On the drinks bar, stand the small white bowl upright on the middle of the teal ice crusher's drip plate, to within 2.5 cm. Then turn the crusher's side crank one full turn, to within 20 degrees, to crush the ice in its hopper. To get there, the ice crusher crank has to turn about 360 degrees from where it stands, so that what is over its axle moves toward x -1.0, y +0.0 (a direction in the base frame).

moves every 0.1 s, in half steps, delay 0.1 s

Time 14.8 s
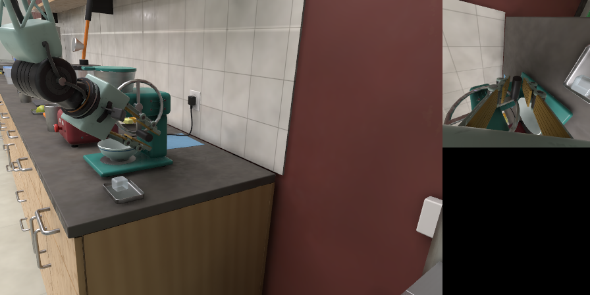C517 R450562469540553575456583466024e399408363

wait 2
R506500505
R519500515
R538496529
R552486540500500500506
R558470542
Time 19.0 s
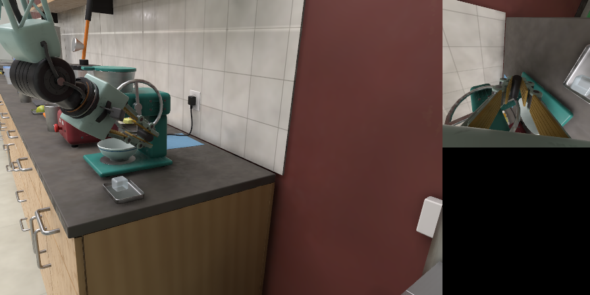C517 R450562469541552575456583466037e399409364

hold
hold
hold
hold
R500498497
R492490484
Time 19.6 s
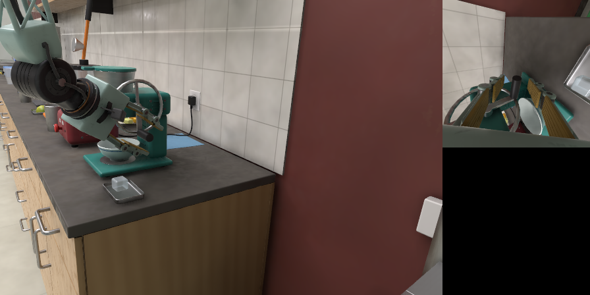C517 R450562469541552575456583466070e399408364

R484480468
R480464447
R481456430
R488450415
R496450411
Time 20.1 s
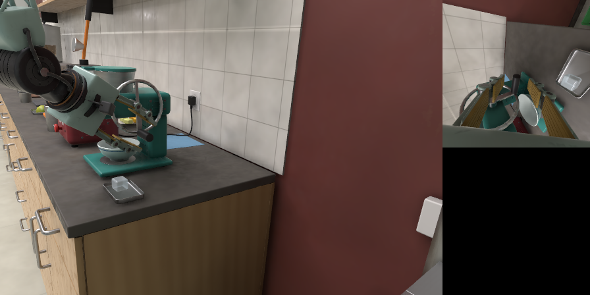C517 R446554456541552575456583466070e396397355

R504454412
R507460422
R508472441
R509482459
R506490479
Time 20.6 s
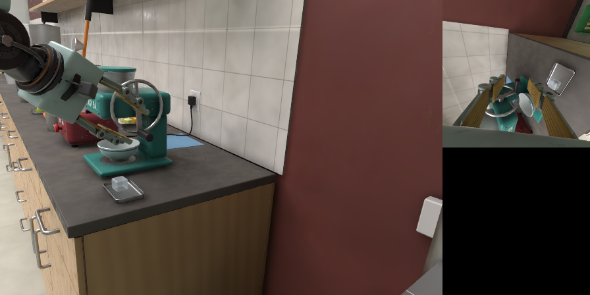C517 R447544437541552575456583466070e398387342

hold
hold
hold
hold
hold
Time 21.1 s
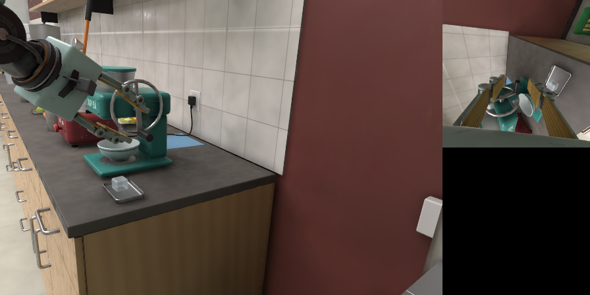C517 R447543435541552575456583466070e398386341

hold
hold
hold
hold
hold
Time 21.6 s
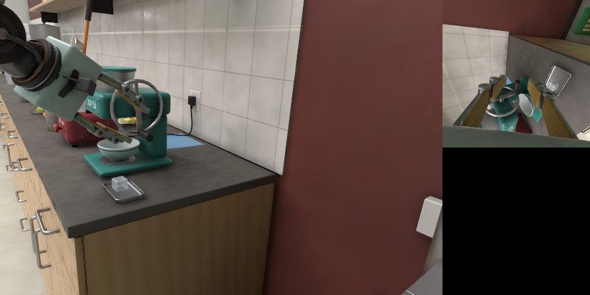C517 R447543435541552575456583466070e398386341

hold
hold
hold
hold
hold
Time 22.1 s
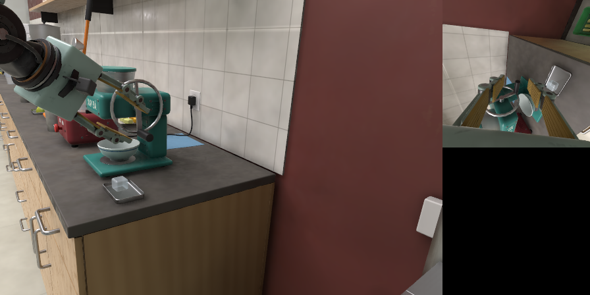C517 R447543435541552575456583466070e398386341

done
